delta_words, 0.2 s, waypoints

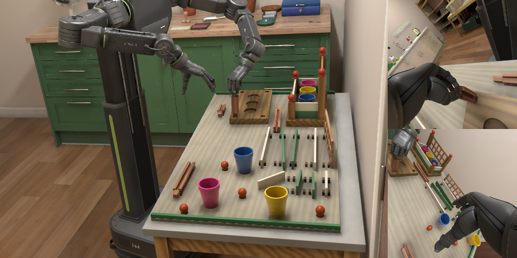R -47 591 1567, 0 100 0, 99 0 16, 81, tips 13 -10 103, 18 89 104, 3 90 105, -11 90 102, -24 88 86. L 102 755 1935, -4 100 0, 84 4 54, 6, tips 12 -30 104, 20 -49 105, 5 -49 105, -8 -34 56, -18 -33 50. Base. Camera 910, -4 43 90, 99 10 0

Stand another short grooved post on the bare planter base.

R right 0 L left 3 down 16 near 1 tipright 1 open 1t500500501i500500500m500500500r500499500l500500500 B500500500
